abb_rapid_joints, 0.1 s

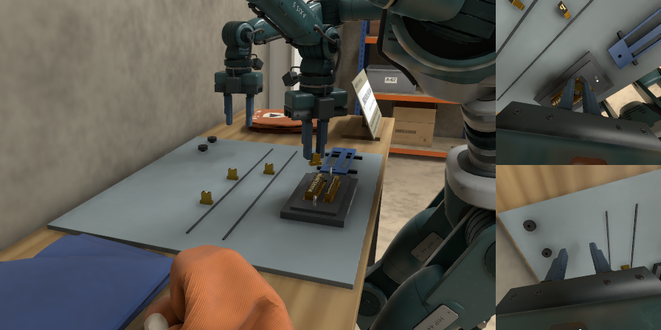R joints 87 31 -98 90 -93 80 -32, 496 -131 91, 0 1 -100, -100 -1 0, 42. L joints 108 17 -121 132 -94 59 -122, 265 54 90, 0 -1 -100, -80 -61 1, 16. Torso joints 392. Base. Camera 101 855 355, 33 -88 -34, -94 -35 -1
T_ROB_R: MoveAbsJ [87.0,31.4,-98.0,89.6,-92.5,80.1,-32.1], vmax, fine, tool0;
T_ROB_R: g_MoveTo 42.1;
T_ROB_L: MoveAbsJ [108.0,17.1,-121.0,131.9,-93.6,59.4,-121.7], vmax, fine, tool0;
T_ROB_L: g_MoveTo 16.1;
Set_torso [392.1];
Set_base [0.0,0.0,0.0];

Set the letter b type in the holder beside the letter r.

T_ROB_R: MoveAbsJ [87.2,31.5,-97.9,89.7,-92.4,80.3,-32.0], vmax, fine, tool0;
T_ROB_L: MoveAbsJ [108.0,14.4,-120.8,132.3,-93.9,58.8,-144.6], vmax, fine, tool0;
T_ROB_L: g_MoveTo 11.3;
Set_torso [390.0];
Set_base [0.0,-0.1,0.0];
